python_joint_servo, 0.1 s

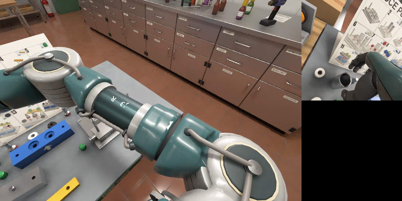R joints 96 -8 -93 69 62 -90 94, 583 203 960, -3 2 -100, 96 -27 -3, 52, tips 15 14 125, 24 81 125, 6 81 125, -10 40 66, -21 39 59. Torso joints 628. Base. Head -47 49. Camera 107 -57 1347, 45 -48 -75, -73 -69 0
arm.servo_j([1.677, -0.147, -1.615, 1.208, 1.075, -1.577, 1.633])
arm.gripper.move(0.052)
arm.move_thumb(0.015, 0.014, 0.125)
arm.move_index(0.024, 0.081, 0.125)
arm.move_middle(0.006, 0.081, 0.125)
arm.move_ring(-0.010, 0.040, 0.066)
arm.move_little(-0.021, 0.039, 0.059)
torso.move(0.628)
base.move(0.000, 0.000, 0.000)
head.move(-0.815, 0.847)

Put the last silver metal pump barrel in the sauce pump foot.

arm.servo_j([1.620, -0.144, -1.607, 1.201, 1.017, -1.567, 1.629])
arm.gripper.move(0.050)
arm.move_index(0.024, 0.079, 0.125)
arm.move_middle(0.007, 0.080, 0.125)
arm.move_little(-0.021, 0.038, 0.059)
torso.move(0.630)
